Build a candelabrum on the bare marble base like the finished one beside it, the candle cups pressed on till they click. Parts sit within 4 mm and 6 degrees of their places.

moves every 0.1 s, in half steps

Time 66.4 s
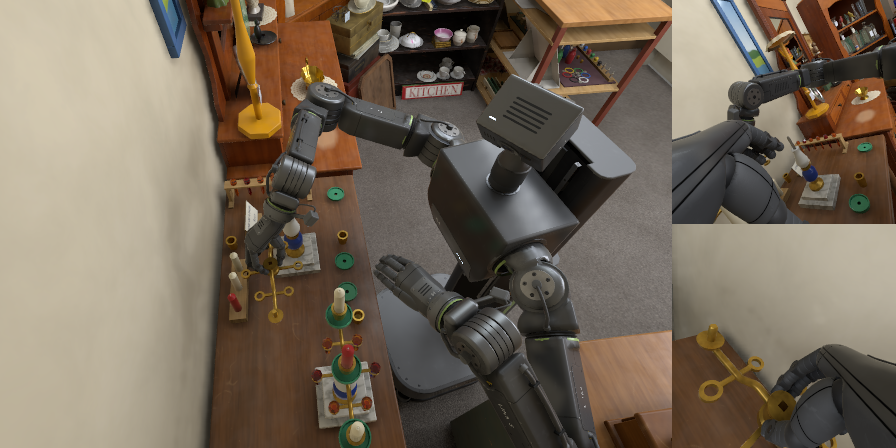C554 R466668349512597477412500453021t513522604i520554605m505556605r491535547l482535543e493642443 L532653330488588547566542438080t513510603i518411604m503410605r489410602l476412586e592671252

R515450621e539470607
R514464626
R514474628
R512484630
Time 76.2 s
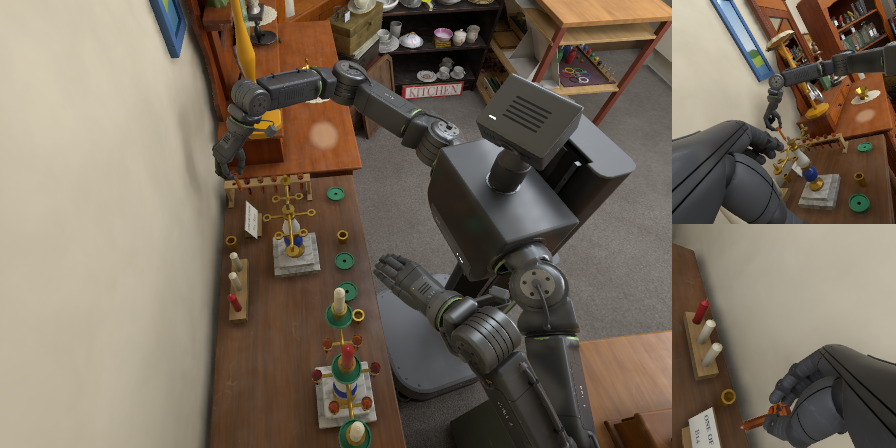C554 R437673415499600500428500431011t513527604i519547604m505554606r491535548l482535544e509649478 L532653330488588546566542438080t513510603i518411604m503410605r489410602l476412586e592671252

R573444401500464498500t500510497i500498499m500491496r500501499e485474472
R575444402500464498500r500501499
R575448400500464498500
R574454398498464500500
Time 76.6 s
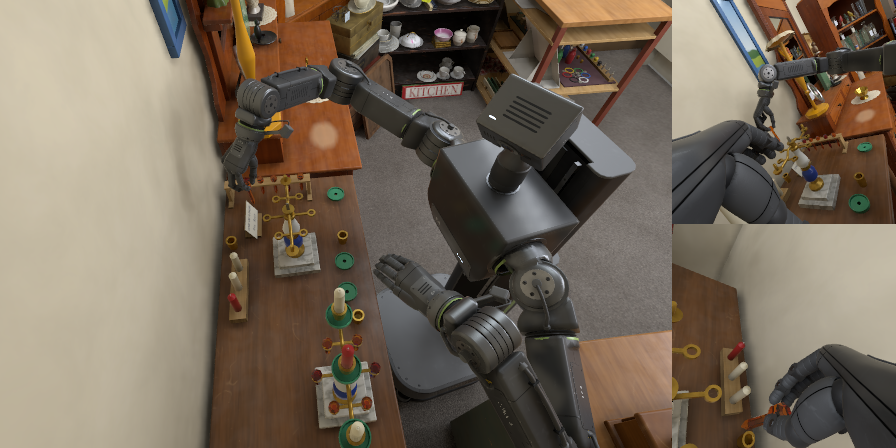C554 R450664397500600501444500417011t513527604i519547604m505553605r491536547l481535543e506645473 L532653330488588546566542438080t513510603i518411604m503410605r489410602l476412586e591671252

R576468394498462498500
R574482396498462498500e474482448
R563500415500464498500
R549512438500470500500
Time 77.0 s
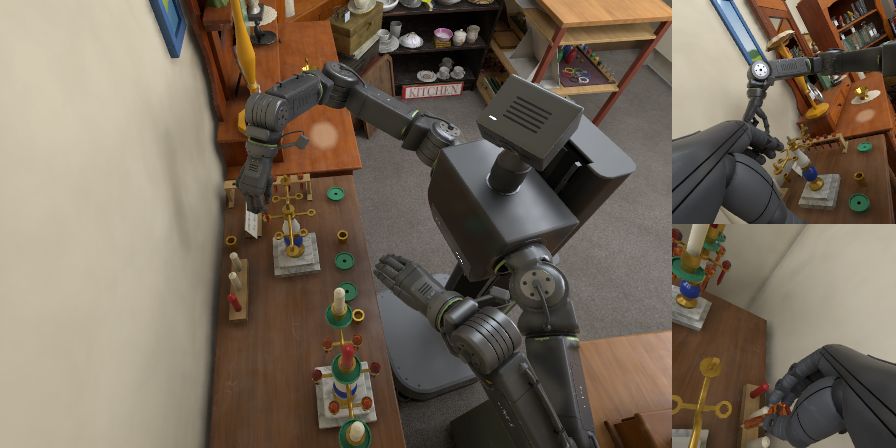C554 R461661379500600501464501407011t513527604i519547604m505553605r491536547l481535543e501642464 L533653330488588546566542438080t513510603i518411604m503410605r489410602l476412586e591671252

R532516465500478500500
R519514484498486500500t498507498i500500501m500493497l500500499
hold
hold
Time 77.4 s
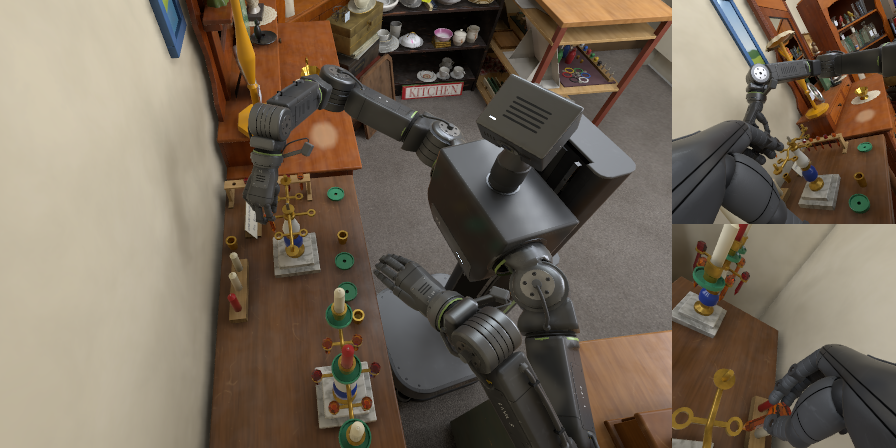C554 R464663376500600500472500404011t513526604i520547605m505554605r491536547l481535543e500643462 L533653330488588546566542438080t513510603i518411604m503410605r489410602l476412586e591671252

Ri500499499l501500500
hold
hold
R510502500499500504500
